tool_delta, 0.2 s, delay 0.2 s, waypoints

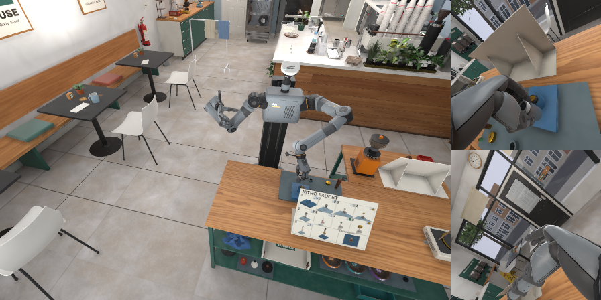R 48 800 1233, 86 -1 -51, -51 10 -86, 96, tips 17 -13 122, 29 106 123, 6 107 125, -18 107 121. L 526 1183 1051, 0 100 0, -38 0 92, 24, tips 17 -28 123, 25 -68 125, 6 -67 124, -14 -43 57. Base. Camera 1315, 0 67 75, 100 0 0

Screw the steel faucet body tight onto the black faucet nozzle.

R500499500 L502479492500501535486t501486496i499508498m500506498r500501500 B500500500
